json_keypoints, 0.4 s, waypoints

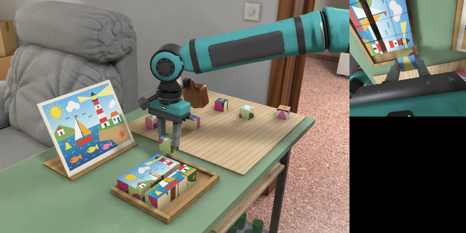R 680 313 90, 0 0 -100, 100 1 0, 39. Camera 114 1014 577, 56 -72 -42, -79 -62 1
{"arm": {"points": [680.4, 313.3, 209.8, 650.4, 312.9, 89.9, 709.3, 313.5, 89.7]}}

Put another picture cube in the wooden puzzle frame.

{"arm": {"points": [680.7, 315.3, 176.7, 653.6, 314.8, 56.8, 706.7, 315.4, 56.6]}}
